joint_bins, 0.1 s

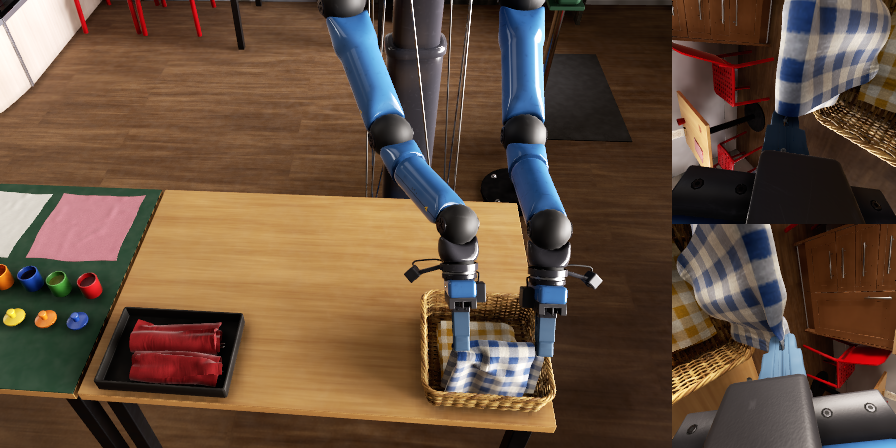R joints -18 55 46 -14 -59 -64, 841 -24 207, 69 0 -72, 72 -9 69, 3. L joints -7 53 49 -1 -59 -90, 857 128 201, 68 -7 -73, -72 9 -68, 3. Torso joints 642. Base. Camera 1440 -243 1156, -70 -1 -72, 3 100 -3

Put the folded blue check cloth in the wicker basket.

128 128 126 128 130 128 5 128 127 127 127 130 128 8 128 128 128 128
